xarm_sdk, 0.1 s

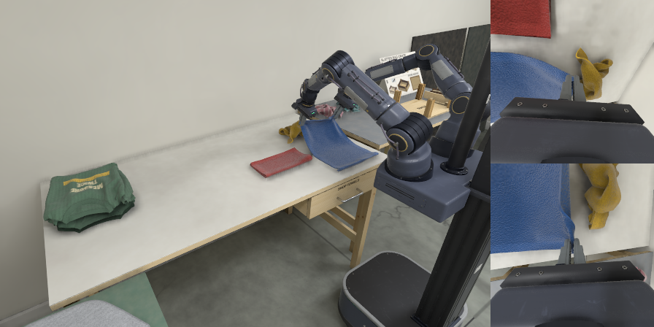R 655 -111 946, 28 34 -90, 95 0 30, 5. L 661 130 961, 32 -9 -94, 95 0 32, 3. Base. Camera -446 1163 1589, 74 -45 -50, -54 -84 -3
right.set_servo_cartesian([654.7, -110.7, 946.1, 161.3, -19.1, 96.5])
right.set_gripper_position(40)
left.set_servo_cartesian([661.0, 129.5, 960.7, 161.4, 4.8, 88.6])
left.set_gripper_position(21)
base.move(0.0, 0.0, 0.0)

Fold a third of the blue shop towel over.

right.set_servo_cartesian([666.9, -110.9, 933.6, 159.3, -18.6, 97.1])
right.set_gripper_position(0)
left.set_servo_cartesian([674.0, 129.7, 947.9, 160.0, 4.9, 88.5])
left.set_gripper_position(0)
base.move(0.0, 0.2, 0.0)
